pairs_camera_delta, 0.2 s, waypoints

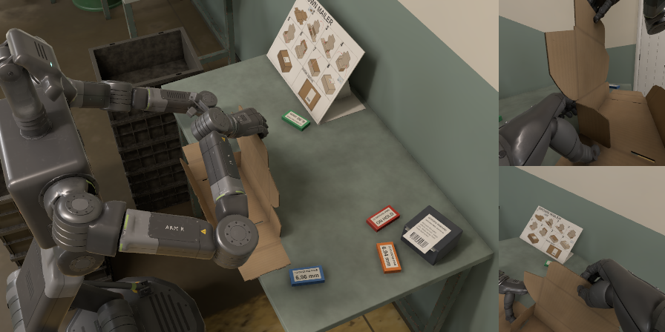R -6 -98 1591, 6 35 94, 82 -55 15, 0, tips 16 54 120, 21 67 124, 4 65 124, -12 63 121, -27 67 109. L -46 -17 1845, 12 99 4, -83 8 55, 72, tips 21 -4 124, 20 -92 125, 4 -90 125, -12 -91 122, -27 -91 108. Base. Camera 1415, -3 -65 -76

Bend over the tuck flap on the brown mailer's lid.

R: position x=+0 y=+5 z=+6 rotation rx=-0.7 ry=-0.6 rz=+0.4 thumb thumb_x=-2 thumb_y=+11 thumb_z=-5 index index_x=-1 index_y=-15 index_z=-5 middle middle_x=+0 middle_y=-6 middle_z=-2 ring ring_x=-1 ring_y=+0 ring_z=+0 little little_x=+0 little_y=+1 little_z=+0 | L: position x=-2 y=+11 z=+7 rotation rx=+1.2 ry=+2.9 rz=-1.5 grip=+4 thumb thumb_x=-29 thumb_y=+5 thumb_z=-4 index index_x=+2 index_y=+1 index_z=-1 middle middle_x=+0 middle_y=+0 middle_z=+0 ring ring_x=+0 ring_y=+0 ring_z=+0 little little_x=-1 little_y=-1 little_z=-1 | base forward=+0 left=+0 turn_left=+0.0
